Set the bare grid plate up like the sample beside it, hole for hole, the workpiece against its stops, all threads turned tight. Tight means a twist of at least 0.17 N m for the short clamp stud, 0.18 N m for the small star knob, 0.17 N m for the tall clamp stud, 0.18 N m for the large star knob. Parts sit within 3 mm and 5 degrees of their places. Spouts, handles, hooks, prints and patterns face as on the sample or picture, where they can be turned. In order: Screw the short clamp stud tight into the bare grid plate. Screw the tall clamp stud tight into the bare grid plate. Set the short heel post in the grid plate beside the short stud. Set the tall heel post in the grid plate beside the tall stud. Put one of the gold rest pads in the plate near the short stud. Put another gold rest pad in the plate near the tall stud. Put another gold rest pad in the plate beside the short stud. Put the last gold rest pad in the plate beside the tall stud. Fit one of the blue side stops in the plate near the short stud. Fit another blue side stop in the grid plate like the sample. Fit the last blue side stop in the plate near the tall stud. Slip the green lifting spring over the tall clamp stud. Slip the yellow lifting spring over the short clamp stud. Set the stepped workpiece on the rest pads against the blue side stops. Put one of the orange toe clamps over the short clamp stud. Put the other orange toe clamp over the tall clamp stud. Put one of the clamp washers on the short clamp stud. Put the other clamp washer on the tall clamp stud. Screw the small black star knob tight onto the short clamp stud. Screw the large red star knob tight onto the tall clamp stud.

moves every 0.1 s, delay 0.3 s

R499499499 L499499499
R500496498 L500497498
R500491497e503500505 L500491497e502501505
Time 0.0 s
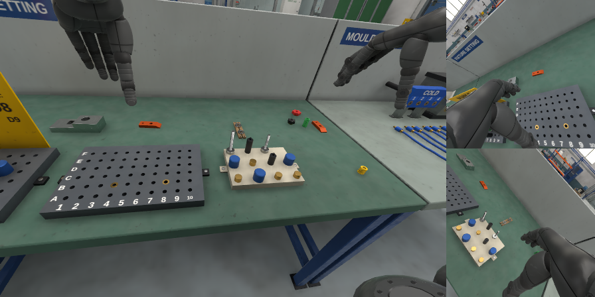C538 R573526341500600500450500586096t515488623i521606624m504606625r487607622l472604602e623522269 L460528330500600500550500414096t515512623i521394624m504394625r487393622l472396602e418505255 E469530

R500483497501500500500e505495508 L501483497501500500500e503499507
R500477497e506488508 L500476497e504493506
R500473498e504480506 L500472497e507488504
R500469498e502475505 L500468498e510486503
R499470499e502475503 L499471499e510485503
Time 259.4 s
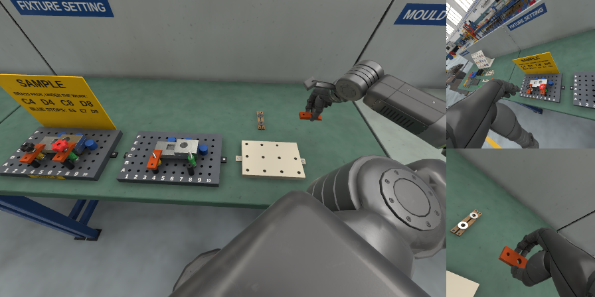C551 R579606378500600500511500599023t515527624i524564626m506564625r490543556l478542551e620561287 L400528294500600500562500421096t515512623i521394624m504394625r487393622l472396602e378518216 E462551

R470494488500479500500
R471494489500480500500
R470495489500480500500
R471495489500480500500e498500508
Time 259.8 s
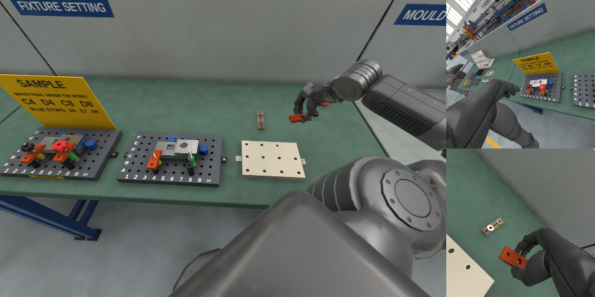C551 R567604373500600500480500598023t515527624i524564626m506564625r490543556l478542551e620561287 L400528294500600500562500421096t515512623i521394624m504394625r487393622l472396602e378518216 E462551

R471495489500479500500e498501509
R471494489500480500500e498501510
R470494488499479500500
R470495488499480500500
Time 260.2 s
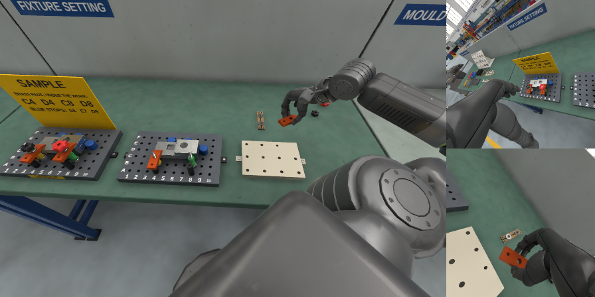C551 R556603369500600500454500589023t515527624i524564626m506564625r490543556l478542551e620560289 L400528294500600500562500421096t515512623i521394624m504394625r487393622l472396602e378518216 E462551

R470496489500479500500
R471496489500480501500
R471495488500479500500
R471495488500480500500e493499520
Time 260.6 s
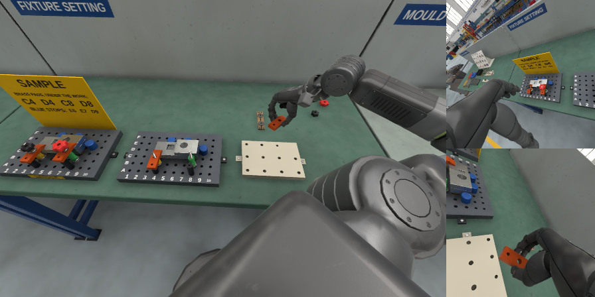C551 R545601364500600500431500573023t515527624i524564626m506564625r490543556l478542551e618559294 L400528294500600500562500421096t515512623i521394624m504394625r487393622l472396602e378518216 E462551

R471496489500480500500t501522494
R470496489500480500500
R470496488500479500500
R470496488500479500500
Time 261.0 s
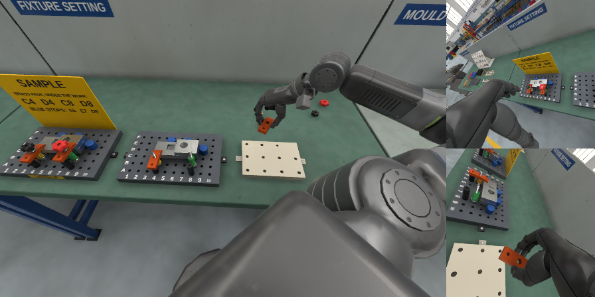C551 R534600360500600500414500551023t515527624i524564626m506564625r490543556l478542551e617558301 L400528294500600500562500421096t515512623i521394624m504394625r487393622l472396602e378518216 E462551

R471497488499480500500
R471497488499480500500
R467497486500484500500
R460496484500490501500
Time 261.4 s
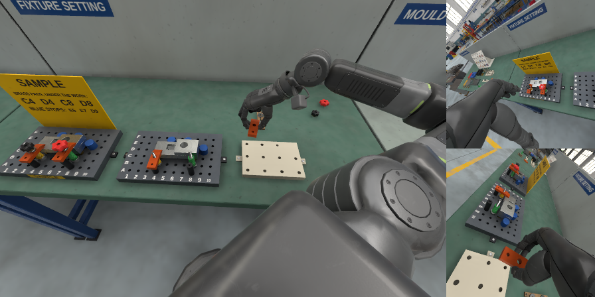C552 R524599356500600501404500528023t514526625i524564626m506565625r490543556l478542551e613555310 L400528294500600500562500421096t515512623i521394624m504394625r487393622l472396602e378518216 E462551

R463497485
R479498491
R493498497500500500500
hold
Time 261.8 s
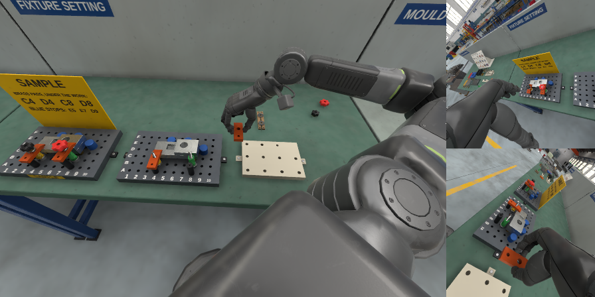C552 R509598350500600500400500506023t514527625i524564626m506565625r490543556l478542551e606552321 L400528294500600500562500421096t515512623i521394624m504394625r487393622l472396602e378518216 E462551

Rt503522493
hold
hold
R478498491
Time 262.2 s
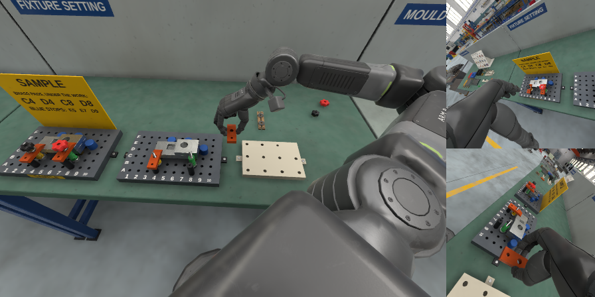C552 R506598349500600500400500506023t514527625i524564626m506565625r490543556l478542551e603551325 L400528294500600500562500421096t515512623i521394624m504394625r487393622l472396602e378518216 E462551

R457498483
R443499476e457485540
R443501477e453484538
R448504479e452484533
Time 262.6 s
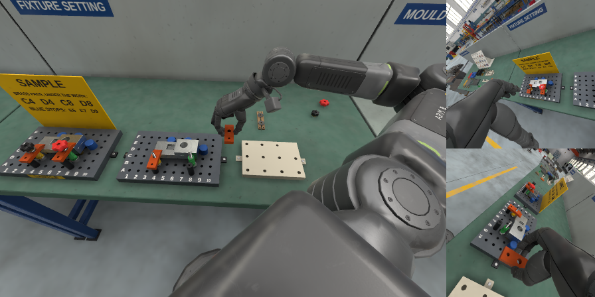C552 R501598347500600500400500506023t515527625i524564626m506565625r490543556l478542551e602550326 L400528294500600500562500421096t515512623i521394624m504394625r487393622l472396602e378518216 E462551

R455508481e454491528
R470510487e467497518
R483510492
R495508497
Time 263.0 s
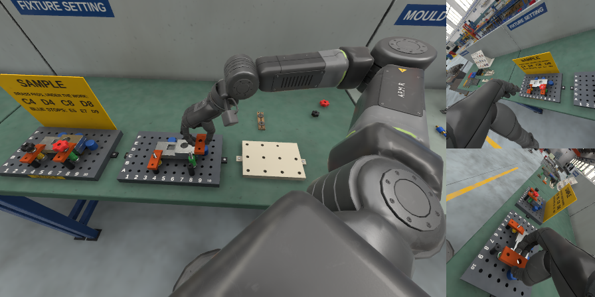C552 R481599339501600500400501506023t515527624i524564626m506565625r490543556l478542551e585544341 L400528294500600500562500421096t515512623i521394624m504394625r487393622l472396602e378517216 E462551

hold
hold
hold
hold
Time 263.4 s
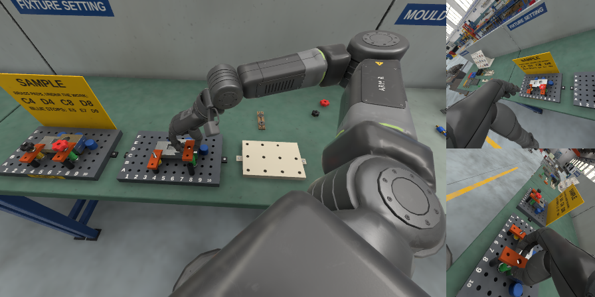C552 R474603336500600500400500506023t515527624i524564626m506565625r490543556l478542551e575544347 L400528294500600500562500421096t515512623i521394624m504394625r487393622l472396602e378518216 E462551

hold
hold
R502499499
hold
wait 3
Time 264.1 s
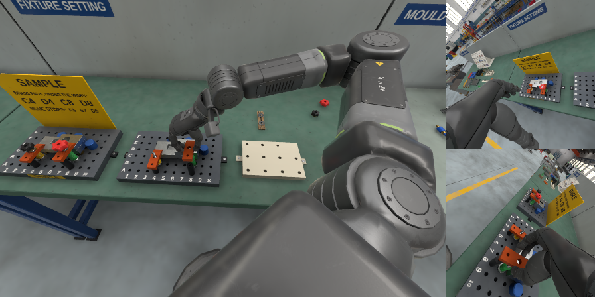C552 R474603336500600500400500506023t515527624i524564626m506565625r490543556l478542551e575544347 L400528294500600500562500421096t515512623i521394624m504394625r487393622l472396602e378518216 E462551

R499500499
R498501499500501500500
R498503499
R499503500
R500503500
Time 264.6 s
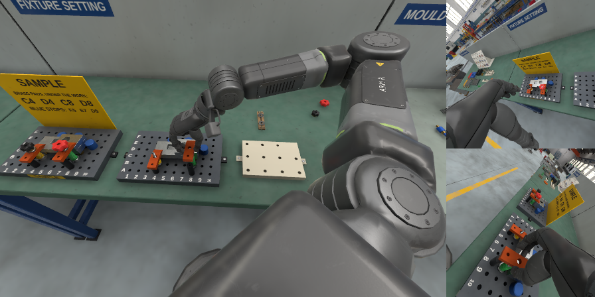C552 R474603336500600500400500506023t515527624i524564626m506565625r490543556l478542551e575544346 L400528294500600500562500421096t515512623i521394624m504394625r487393622l472396602e378518216 E462551

R501503499
R501503499t504522493m500491497
R500504499
R500505499
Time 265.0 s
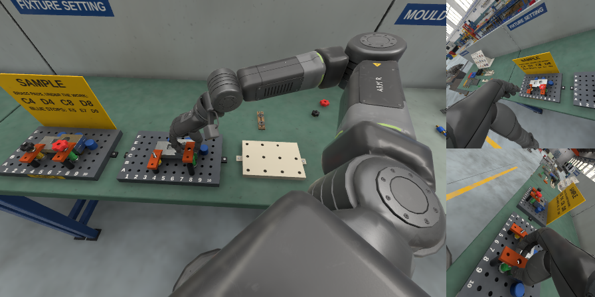C552 R474605336500600500400500507023t515527624i524564626m506565625r490543556l478542551e575545347 L400528294500600500562500421096t515512623i521394624m504394625r487393622l472396602e378518216 E462551

R500505499
R500505499
R500505499
R500505499
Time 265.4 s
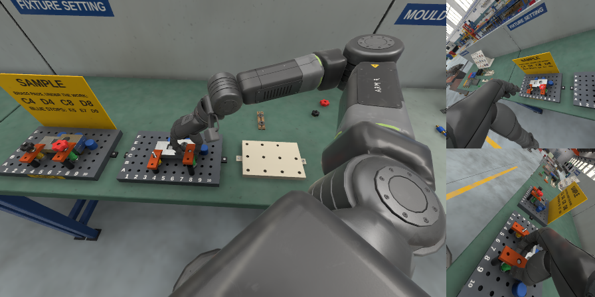C552 R474607336500600500400500507023t516527624i524564626m506565625r490543556l478542551e575546347 L400528294500600500562500421096t515512623i521394624m504394625r487393622l472396602e378518216 E462551

R500505499
R500505499
R500504499
R500504499
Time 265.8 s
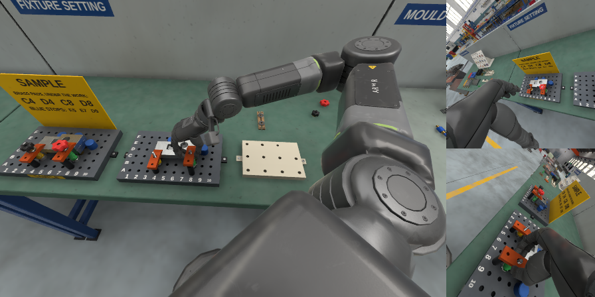C552 R474610336500600500400500507023t516527625i524564626m506564625r490543556l478542551e574547347 L400528294500600500562500421096t515512623i521394624m504394625r487393622l472396602e378518216 E462551

R500505498
R500504499
hold
hold
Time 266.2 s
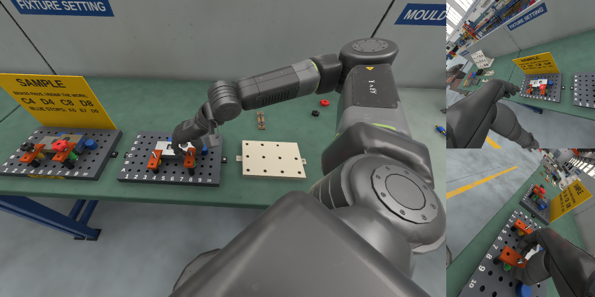C552 R474612336500600500400500507023t516527624i524564626m506565625r490543556l478542551e574548347 L400528294500600500562500421096t515512623i521394624m504394625r487393622l472396602e378518216 E462551

Rt502520494i499489497m499492497
Rt501509498i499495499m500496499
Rt500499500i500501500m501500500
R500498499t500499500m500501500
R501490499501501500500t500499500i500502500m500502500
R501481499t500499500i500502500m500503500
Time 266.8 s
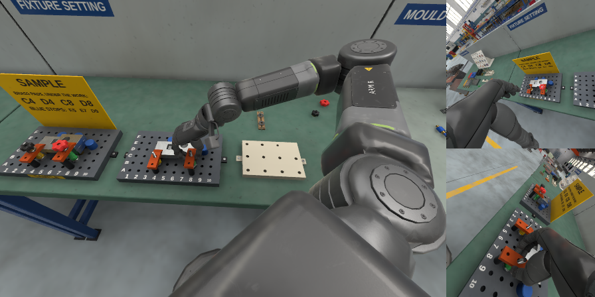C552 R474613336500600500400500507024t516526625i524564626m506565625r490543556l478542551e574548348 L400528294500600500562500421096t515512623i521394624m504394625r487393622l472396602e378518216 E462551

R500475499t500497500i500504500m500504500
R500477499t500494500i500509500m500507500r500500503l501498504
R500485499t500495500i500507500m500506500r500499503l500499503e500493499
Rt500497500r500498507l501498506e500493499
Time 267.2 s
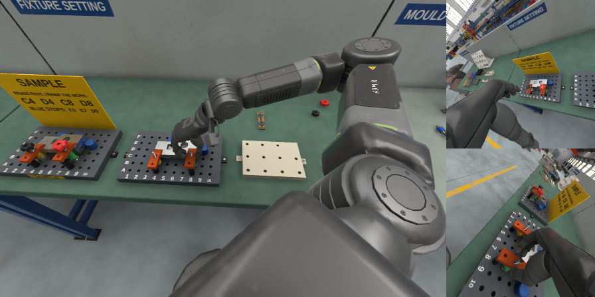C552 R474609336500600500400500507028t515524625i524567626m506567625r490543556l478542551e574547347 L400528294500600500562500421096t515512623i521394624m504394625r487393622l472396602e378518216 E462551

Rr500499504l500499503
Rr500499503l500500502
Rr500500502l500500502
R500499499i500501500m500499499
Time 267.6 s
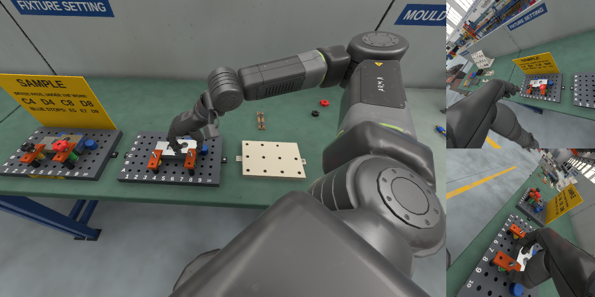C552 R474604336500600501400500507040t515519625i524574626m506574626r490541561l478540555e575544347 L400528294500600500562500421096t515512623i521394624m504394625r487393622l472396602e378517216 E462551

Rt499493501i498509501m499490495
Rt500482501i496521501m498478480r500500501
Rt500473499i494526499m499472461r500500502l501500501
Rt500475497i494522496m501480456
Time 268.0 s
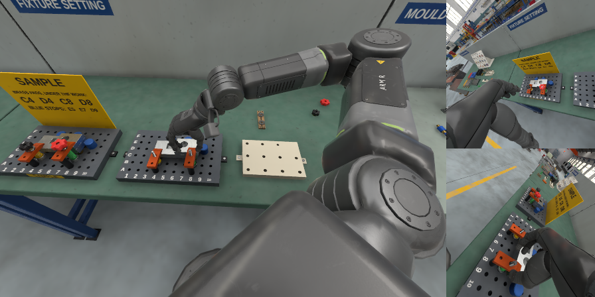C552 R474603336500600500400500507040t515519625i524574626m506574625r490541563l478540557e575543347 L400527294500600500562500421096t515512623i521394624m504394625r487393622l472396602e379517216 E462551

Ri495512496m501492470
Rm501498490l500499501
Rm500500496
hold
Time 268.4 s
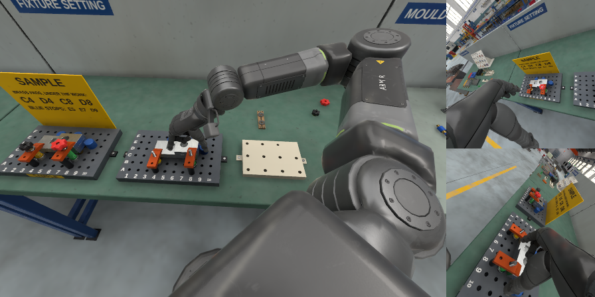C552 R474603336500600500400500507066t515492624i517602625m506544582r490541565l479540559e575543347 L400527294500600500562500421096t515512623i521394624m504394625r487393622l472396602e379517216 E462551

R500498499t500508501i499497500
R503492501t500514501i499492500
R507486505t500515500i499490500
R517487514t500513494i500493499
R528492523t500513487i500492491
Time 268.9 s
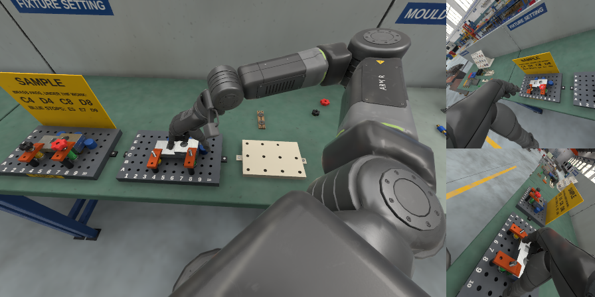C552 R474603336500600500400500507068t515489623i515601625m506544574r490541565l478539559e575543347 L400527294500600500562500421096t515512623i521394624m504394625r487393622l472396602e379517216 E462551

R537497531t501512484i501489484
R541501534499499500500t501510488i501489483
R542504535i502491489
R542506535i500497496e527506478
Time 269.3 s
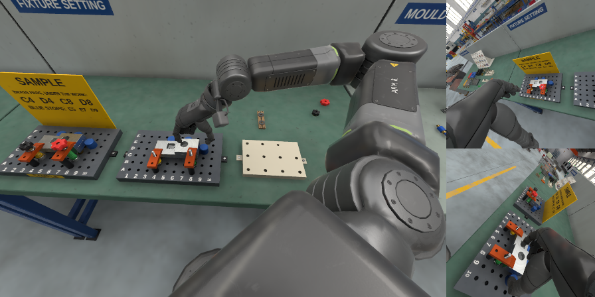C552 R480599341500600501400500507043t515508619i515588624m506544574r490541566l478539559e582544343 L400527294500600500562500421096t515512623i521394624m504394625r487393622l472396602e379517216 E462551

R542507536t500503499i500500499
R542509535t500505499i500499500m500500499
R541511535t500501500i500499500m501500500
R541512535501499499500t501503499i501495499m500500499r500500499l501501499
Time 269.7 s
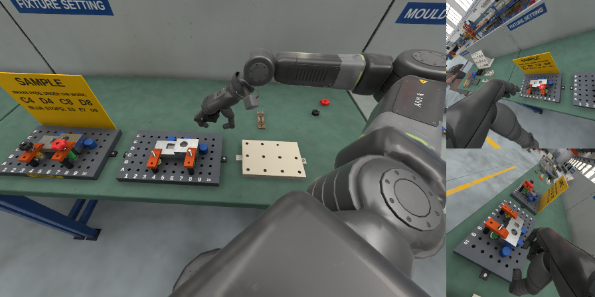C552 R496601355499600499400500507027t516518607i516576607m506544574r490541566l478539559e595548334 L400528294500600500562500421096t515512623i521394624m504394625r487393622l472396602e378517216 E462551

R540513535t501506498i501491497m500500497r500500497l501501497
R540516534t500498500i500499500m500500501r500500501l501500500
R539518533t500497501l500500501
R539521532i499505502m500500502r500500502
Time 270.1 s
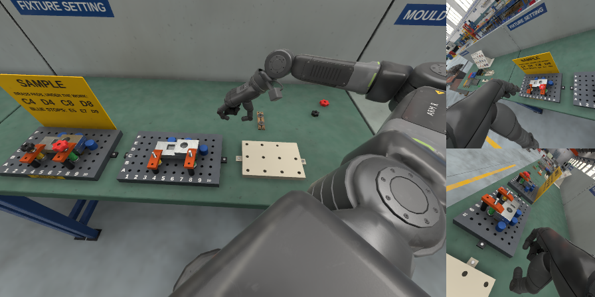C551 R512606369500600499400500506023t516521606i516575607m506544574r490541565l479539559e601551328 L400528294500600500562500421096t515512623i521394624m504394625r487393622l472396602e378518216 E462551

R537524531
R534528529
R528533524
R520534517
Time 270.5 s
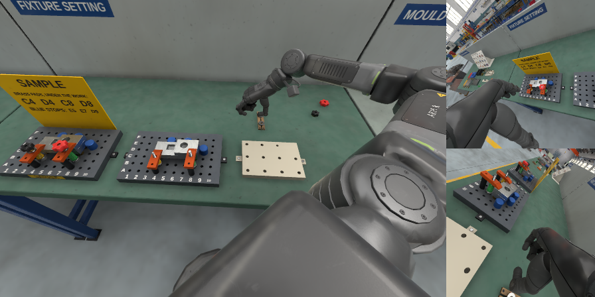C552 R528613383500600500400500506023t517520606i517573607m506544574r490541566l479539559e602551327 L400528294500600500562500421096t515512623i521394624m504394625r487393622l472396602e378518216 E462551

R510529509
R504521503
R500510500
hold
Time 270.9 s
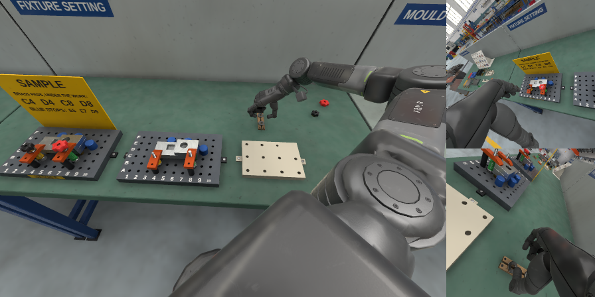C552 R540626392500600500400500506024t517520607i516574607m506544574r490541566l479539559e598552330 L400528294500600500562500421096t515512623i521394624m504394625r487393622l472396602e378518216 E462551

hold
R499498499500499500500
hold
R499500499t500504500i500497500
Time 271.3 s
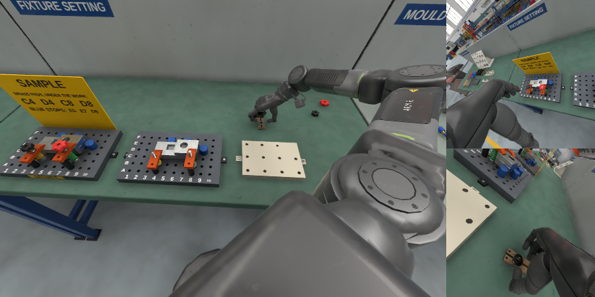C552 R541632393500600500400500506024t517520607i516574607m506544574r490541566l479539559e596553332 L400528294500600500562500421096t515512623i521394624m504394625r487393622l472396602e378518216 E462551

R499505499t500505500i500495500
R499508499
R499506499t500503500i500495500
R499502499i500495500
